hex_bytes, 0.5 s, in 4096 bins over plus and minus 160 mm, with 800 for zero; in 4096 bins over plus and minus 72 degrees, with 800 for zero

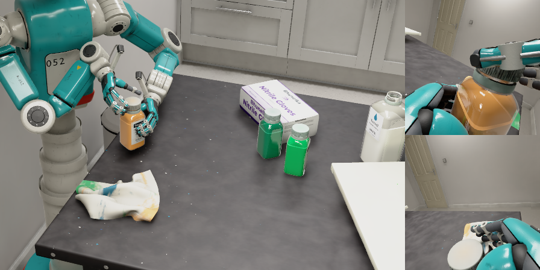R -142 732 1275, 86 43 -28, -31 0 -95, 63, tips 10 -8 81, 14 67 83, 2 70 82, -8 70 80, -18 68 68. L -143 800 1275, -73 31 -61, -64 0 77, 44, tips 11 -5 82, 13 -59 83, 2 -58 83, -8 -58 80, -18 -57 72. Camera 888, 2 54 84, 100 -3 0

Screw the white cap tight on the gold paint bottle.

7F385E73DA3A7C46DD0008008008008008008008008008008008008008008008007FF7FA7F765D7F88838BC8008008008008008008008008008008008007F17F0802
